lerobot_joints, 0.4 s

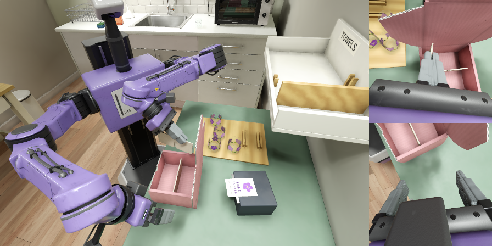R joints 110 30 82 52 -12 -119 -53, 615 -179 949, -9 42 -90, 87 47 14, 94. L joints 118 11 87 103 24 141 60, 474 11 954, 60 37 -71, 50 -86 -2, 2. Torso joints 558. Base. Camera 838 -204 1418, -62 39 -68, 58 82 -6
{"right_j1.pos": 110.1, "right_j2.pos": 29.8, "right_j3.pos": 81.9, "right_j4.pos": 52.4, "right_j5.pos": -12.3, "right_j6.pos": -118.6, "right_j7.pos": -53.3, "right_grip.pos": 100, "left_j1.pos": 118.1, "left_j2.pos": 10.6, "left_j3.pos": 87.3, "left_j4.pos": 102.6, "left_j5.pos": 24.0, "left_j6.pos": 140.6, "left_j7.pos": 60.1, "left_grip.pos": 2, "t1.pos": 557.9, "forward.pos": 0.0, "left.pos": 0.0, "turn_left.pos": 0.0}

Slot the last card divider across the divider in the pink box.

{"right_j1.pos": 110.1, "right_j2.pos": 29.8, "right_j3.pos": 81.9, "right_j4.pos": 52.6, "right_j5.pos": -12.4, "right_j6.pos": -118.5, "right_j7.pos": -53.2, "right_grip.pos": 100, "left_j1.pos": 117.2, "left_j2.pos": -6.9, "left_j3.pos": 79.0, "left_j4.pos": 77.4, "left_j5.pos": 21.1, "left_j6.pos": 142.9, "left_j7.pos": 62.2, "left_grip.pos": 0, "t1.pos": 557.9, "forward.pos": 0.0, "left.pos": 0.0, "turn_left.pos": 0.0}
